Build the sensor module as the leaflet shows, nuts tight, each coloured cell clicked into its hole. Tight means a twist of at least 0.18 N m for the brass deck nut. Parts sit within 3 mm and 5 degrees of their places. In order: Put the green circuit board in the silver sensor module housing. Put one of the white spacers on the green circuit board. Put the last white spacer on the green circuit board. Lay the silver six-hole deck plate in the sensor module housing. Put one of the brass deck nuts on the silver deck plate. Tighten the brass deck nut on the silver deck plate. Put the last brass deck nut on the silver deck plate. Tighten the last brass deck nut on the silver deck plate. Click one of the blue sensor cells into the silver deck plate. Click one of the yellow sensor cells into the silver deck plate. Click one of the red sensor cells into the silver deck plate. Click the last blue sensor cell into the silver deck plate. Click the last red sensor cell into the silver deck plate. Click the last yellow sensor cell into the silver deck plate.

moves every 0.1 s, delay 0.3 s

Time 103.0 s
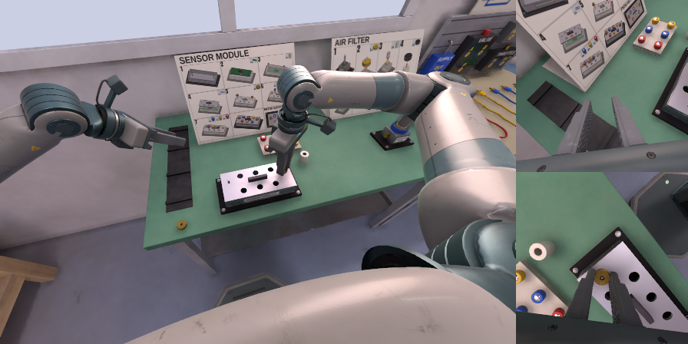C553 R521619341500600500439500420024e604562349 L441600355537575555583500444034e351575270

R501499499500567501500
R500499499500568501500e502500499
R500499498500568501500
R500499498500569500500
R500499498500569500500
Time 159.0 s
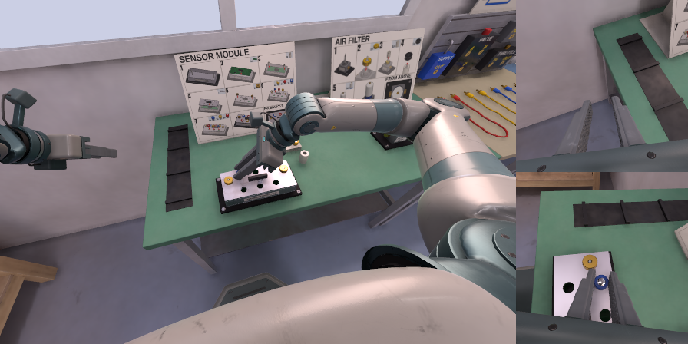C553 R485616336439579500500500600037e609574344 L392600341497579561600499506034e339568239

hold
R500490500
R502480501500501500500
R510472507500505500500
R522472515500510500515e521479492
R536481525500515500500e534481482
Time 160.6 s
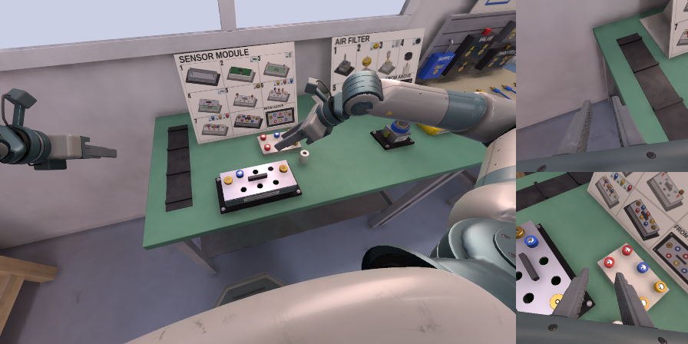C553 R524610366449580532554501584043e640563321 L392600341497579561600499505034e338568239

R526502517500510499500
R515501510500506500500
hold
hold
hold
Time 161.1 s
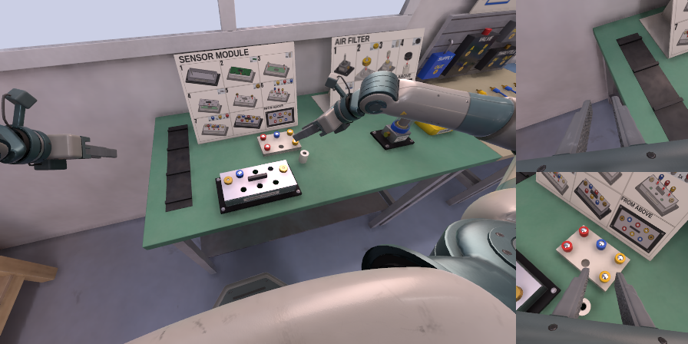C553 R538611376457580541569500572043e645561314 L392600341497579561600499506034e338568239

hold
R496505502500500499493e494500508
R492511506
R490517509
R490520509
R492519507501500500500
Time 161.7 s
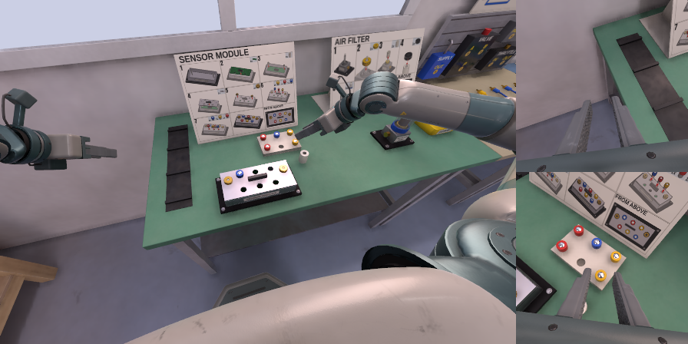C553 R538613377457580542570500571036e645562314 L392600342497579561600499506034e338568240

R494517504
R497515502
R498514500
R500509500
R500504499
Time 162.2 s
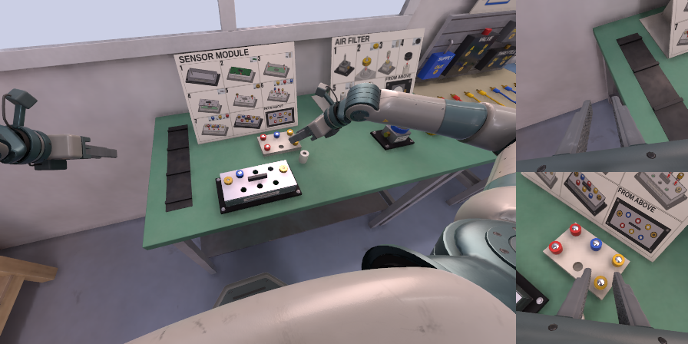C553 R534621380458580542570500572036e641566318 L392601341497579561600499506034e338568239

hold
R500499499500500500464
hold
hold
hold
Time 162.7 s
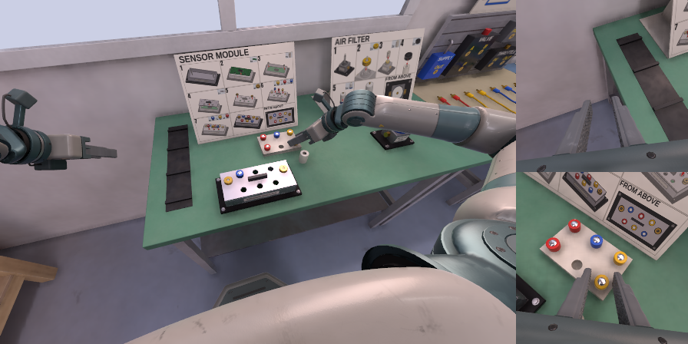C553 R534624380458580542570500571023e641567319 L392601341497579561600499506034e338568239

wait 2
R500489499
R499479498
R496469493500496500500
R490466485500492500500
R481467472500486500500
R472472459500481500500
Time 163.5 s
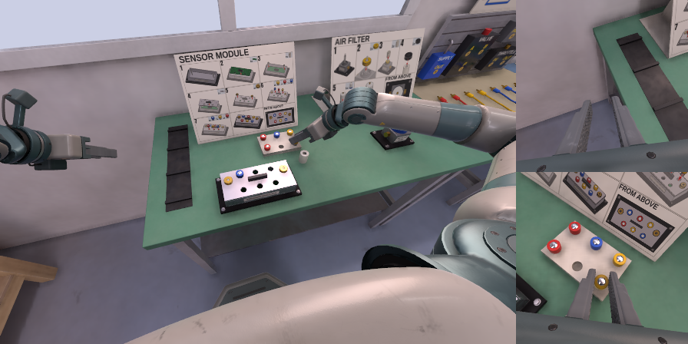C553 R534620380457580542570500572022e641565319 L392601341497579561600499506034e338568239

R466480450500478500500e491495511
R463484447500477500500e489497514
R463488446499477500500e486498517
R465490447499478500500e483500519
R469496452499480500500e484502518
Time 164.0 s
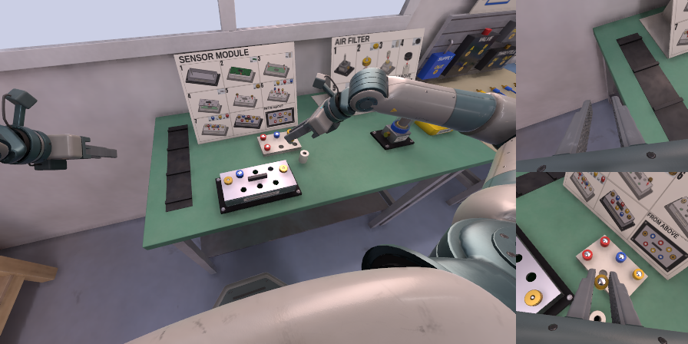C553 R526609368450580533554499584022e640563321 L392601341497579561600499506034e338568239

R474501460499483500500
R482508471499487501500
R490512482500491501500
R496511490
R499505496500498500500
